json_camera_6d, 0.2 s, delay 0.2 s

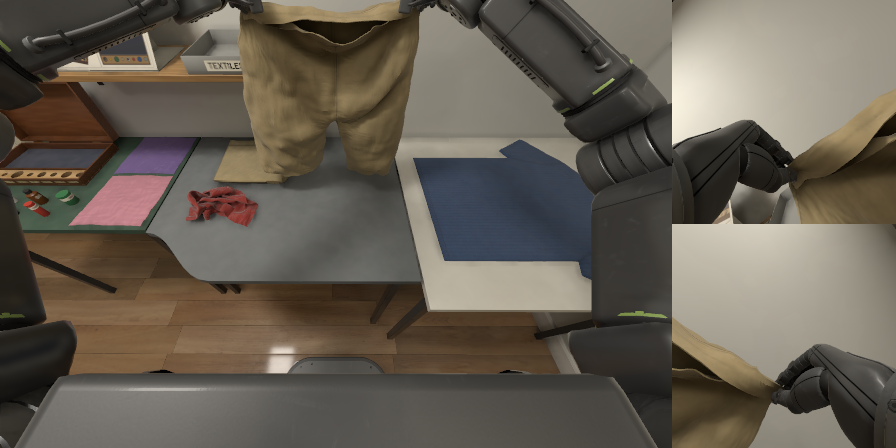R 165 -429 433, 0 -19 98, 0 -98 -19, 0, tips 13 34 105, 18 48 106, 4 46 108, -10 38 102, -23 40 92. L -179 -429 434, 0 -18 98, 0 98 18, 0, tips 12 -32 105, 19 -44 106, 3 -43 107, -11 -38 102, -23 -40 92. Base. Head 0 54. Camera 635, 0 -58 -81
{"right": {"position": [0.165, -0.429, 0.433], "rotation": [-1.000, 0.000, 0.003, 0.000, -0.982, -0.187], "gripper": 0.000, "thumb": [0.013, 0.034, 0.105], "index": [0.018, 0.048, 0.106], "middle": [0.004, 0.046, 0.108], "ring": [-0.010, 0.038, 0.102], "little": [-0.023, 0.040, 0.092]}, "left": {"position": [-0.179, -0.429, 0.434], "rotation": [1.000, 0.003, -0.002, -0.002, 0.983, 0.181], "gripper": 0.000, "thumb": [0.012, -0.032, 0.105], "index": [0.019, -0.044, 0.106], "middle": [0.003, -0.043, 0.107], "ring": [-0.011, -0.038, 0.102], "little": [-0.023, -0.040, 0.092]}, "base": [0.000, 0.000, 0.000], "head": [0.001, 0.948]}

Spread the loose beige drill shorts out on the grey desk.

{"right": {"position": [0.167, -0.450, 0.468], "rotation": [-1.000, -0.001, 0.002, 0.000, -0.977, -0.211], "gripper": 0.000, "thumb": [0.018, 0.069, 0.084], "index": [0.016, 0.026, 0.096], "middle": [0.004, 0.031, 0.100], "ring": [-0.010, 0.039, 0.102], "little": [-0.023, 0.041, 0.092]}, "left": {"position": [-0.181, -0.450, 0.469], "rotation": [1.000, 0.003, -0.002, -0.002, 0.978, 0.207], "gripper": 0.000, "thumb": [0.017, -0.067, 0.085], "index": [0.015, -0.021, 0.094], "middle": [0.004, -0.029, 0.099], "ring": [-0.011, -0.039, 0.103], "little": [-0.023, -0.041, 0.092]}, "base": [0.000, 0.000, 0.000], "head": [0.000, 0.947]}
